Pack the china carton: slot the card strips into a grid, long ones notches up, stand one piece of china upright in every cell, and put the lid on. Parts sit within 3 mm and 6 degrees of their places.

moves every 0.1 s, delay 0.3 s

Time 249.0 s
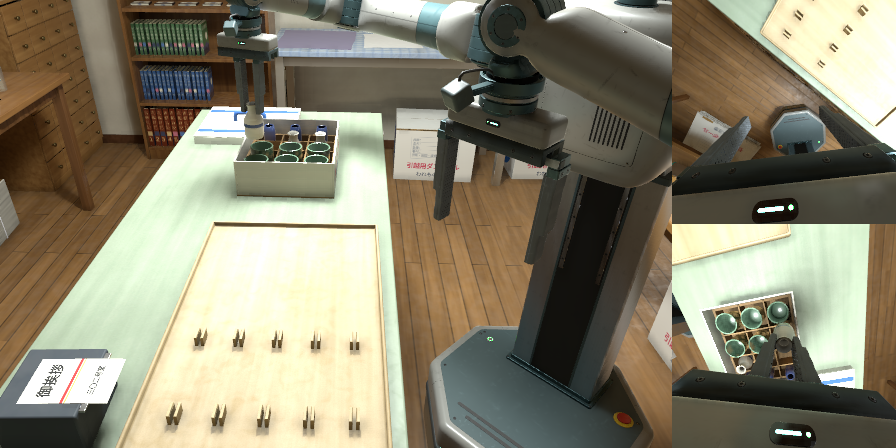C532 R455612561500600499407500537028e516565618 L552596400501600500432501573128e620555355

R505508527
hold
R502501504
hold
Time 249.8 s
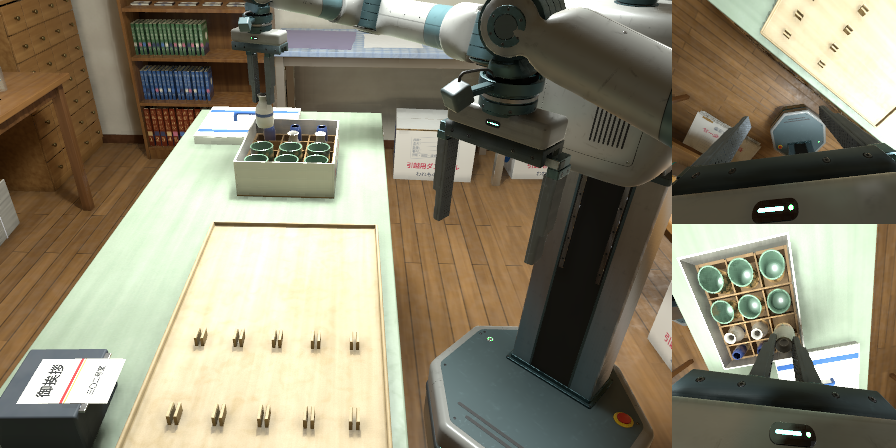C532 R458616585500600500407500537028e529569628 L552597400501600500432501573128e620555355

hold
R501506500
R501515500
R501528500
R501535500e504505502
R502537500
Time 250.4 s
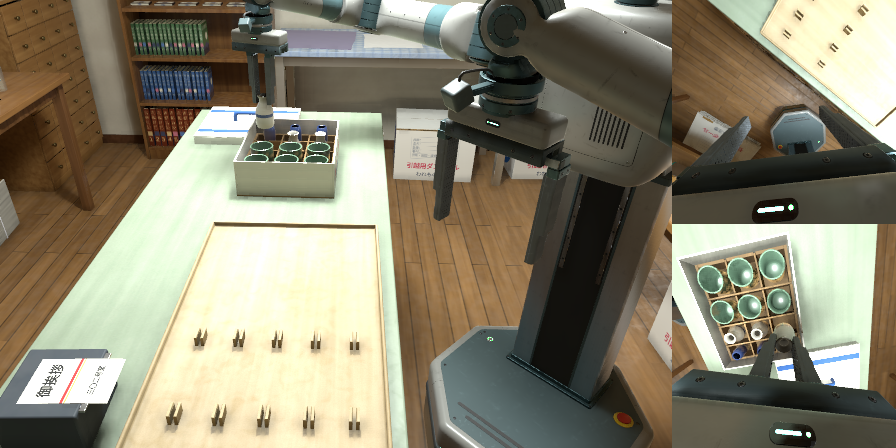C532 R458617585500600500407500537028e529569628 L552596400501600499432501573128e620555355

R502533500
R502525500
R502518500
R502510500
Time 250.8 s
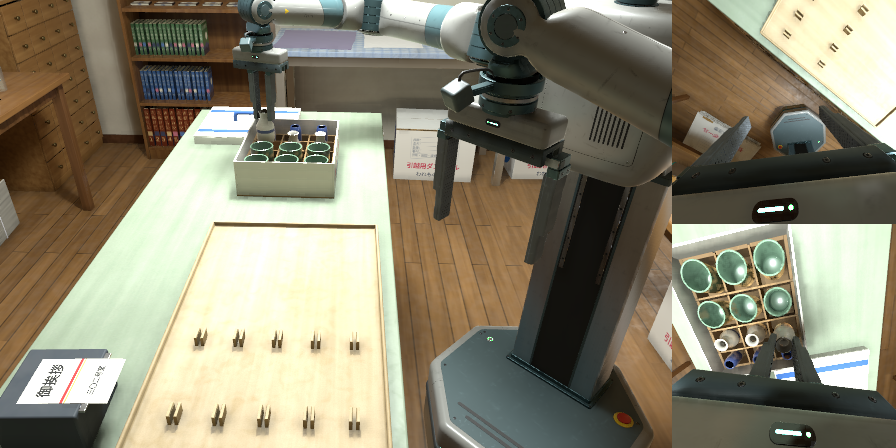C532 R458628585500600500407500537028e530570628 L552596400501600499432501573128e620555355

hold
hold
hold
hold
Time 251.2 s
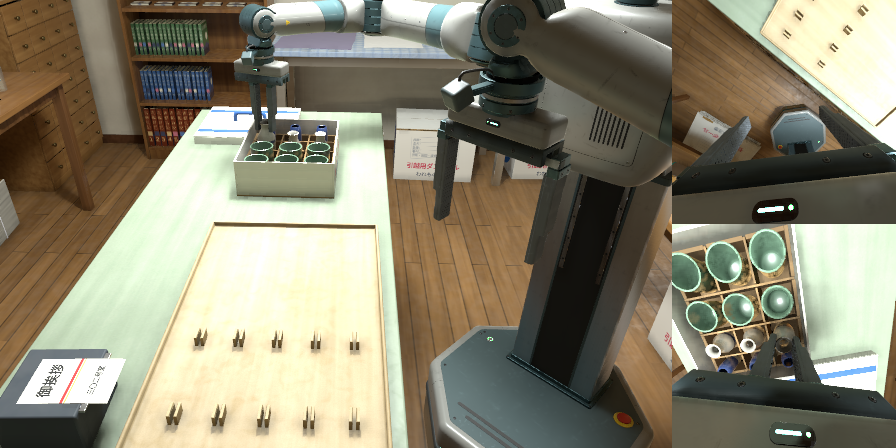C532 R458635585500600500407500537028e531570629 L552596400501600499432501573128e620555355

R501498500500500501514
R501498500500500501505
hold
R501499500
hold
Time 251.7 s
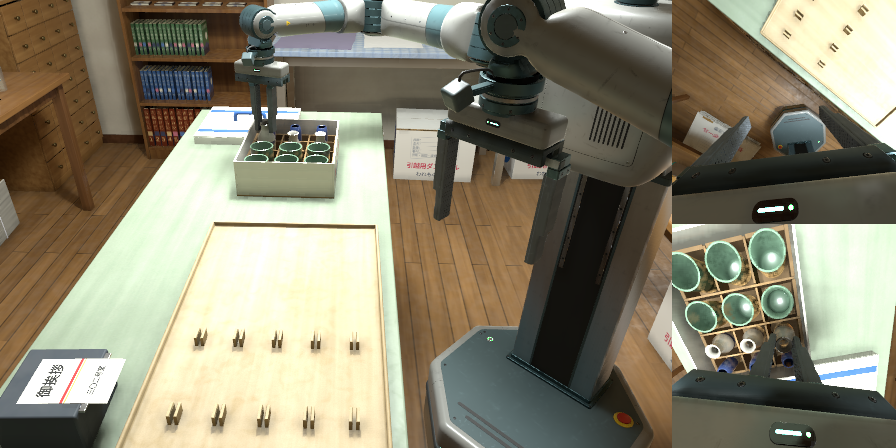C532 R458635585500600500407500537041e531570629 L552596400501600499432501573128e620555355

hold
R501492500
R501486501
R498480511500505500500
R494480523500512500500
R491485535500518500500
